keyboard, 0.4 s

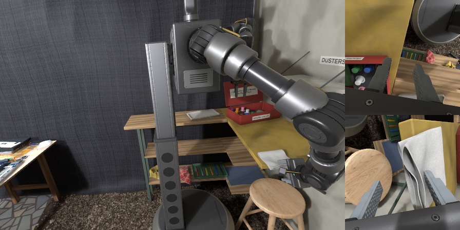R 459 567 668, -7 55 83, -4 -84 55, 70. L 383 302 1039, 0 100 0, -100 0 0, 38. Base. Camera 548, -3 36 93, 100 8 0

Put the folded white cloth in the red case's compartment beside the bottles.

R> d1 s1 x1
